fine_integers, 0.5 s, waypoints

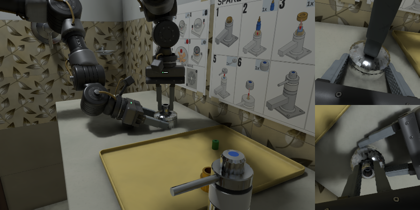R 615 -111 59, 0 -1 -100, -76 65 -1, 24. L 603 -104 14, 83 -41 -37, -44 -90 0, 71. Camera 210 -609 264, 57 76 -30, 80 -60 -1
61475,-11139,5904,13211,-28486,164,2381,60333,-10401,1371,23450,-5445,15928,7061

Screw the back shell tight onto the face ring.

61671,-10870,5797,-1720,-31382,77,0,60378,-10439,764,23576,-5451,15843,6188
